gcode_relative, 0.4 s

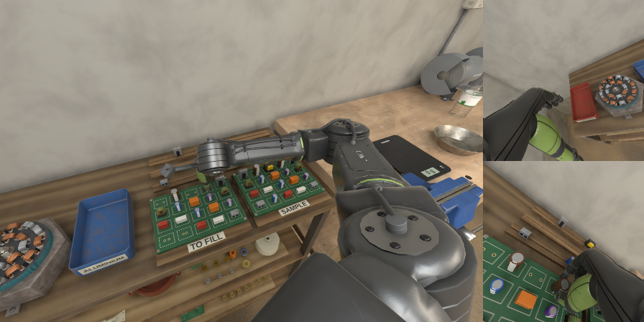R 486 -259 36, 1 1 -100, 92 -38 1, 8, tips 15 31 124, 15 63 125, 7 45 63, -10 43 56, -22 41 51. L 461 372 329, 0 0 -100, -100 0 0, 96, tips 15 12 123, 21 -106 124, 4 -106 125, -13 -107 122, -28 -104 102. Base. Head -42 43. Camera 83 -54 545, 54 -48 -69, -66 -75 0

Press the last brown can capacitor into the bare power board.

T1 G91 G1 X-0.5 Y0.6 Z0.3 A0.7 B0.5 C0.1 S11.4
T1 M100 (thumb) -4.3 -37.6 15.1
T1 M100 (index) -7.0 35.3 15.9
